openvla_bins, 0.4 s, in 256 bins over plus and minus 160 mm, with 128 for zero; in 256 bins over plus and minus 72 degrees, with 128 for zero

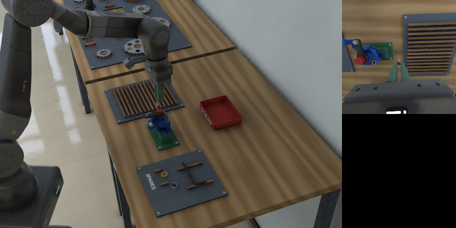R -37 -57 1432, 4 78 63, -39 -56 73, 8. Base. Camera 941, -5 -77 -63

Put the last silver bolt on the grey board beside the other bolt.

130 154 150 128 131 129 0 128 128 128
